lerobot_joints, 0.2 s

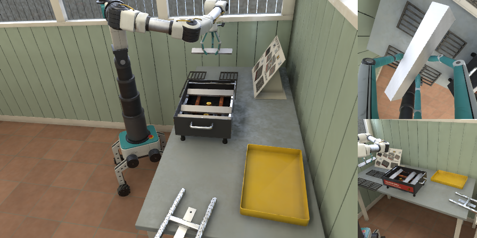R joints 75 29 -71 77 -106 98 -16, 591 -93 225, -1 0 -100, -48 -87 0, 67, tips 0 -47 199, 30 20 199, -31 19 199. Torso joints 455. Base. Camera -56 -1720 908, 19 80 -57, 96 -28 -9
{"j1.pos": 74.7, "j2.pos": 29.1, "j3.pos": -71.2, "j4.pos": 76.9, "j5.pos": -105.6, "j6.pos": 97.9, "j7.pos": -16.4, "grip.pos": 38, "thumb_x.pos": 0.0, "thumb_y.pos": -47.4, "thumb_z.pos": 199.2, "index_x.pos": 30.1, "index_y.pos": 19.7, "index_z.pos": 199.1, "middle_x.pos": -30.9, "middle_y.pos": 19.5, "middle_z.pos": 198.8, "t1.pos": 455.0, "forward.pos": 0.0, "left.pos": 0.0, "turn_left.pos": 0.0}

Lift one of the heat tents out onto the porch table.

{"j1.pos": 74.4, "j2.pos": 19.0, "j3.pos": -72.9, "j4.pos": 65.8, "j5.pos": -108.6, "j6.pos": 94.2, "j7.pos": -17.2, "grip.pos": 30, "thumb_x.pos": 0.0, "thumb_y.pos": -24.4, "thumb_z.pos": 196.0, "index_x.pos": 25.3, "index_y.pos": 3.2, "index_z.pos": 196.7, "middle_x.pos": -26.3, "middle_y.pos": 3.3, "middle_z.pos": 196.5, "t1.pos": 455.0, "forward.pos": 0.0, "left.pos": 0.0, "turn_left.pos": 0.0}
